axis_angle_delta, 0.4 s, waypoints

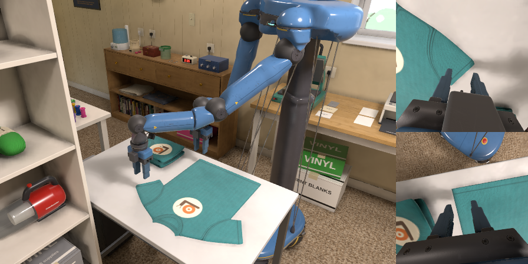R 410 135 81, 0 0 -100, -68 73 0, 38. L 689 280 82, 0 0 -100, 68 -74 0, 42. Base. Camera 673 1328 823, -18 -86 -47, -98 19 2

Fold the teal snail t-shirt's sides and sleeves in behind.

right position: 0.0 -0.1 -5.4
left position: 0.1 0.0 -5.4
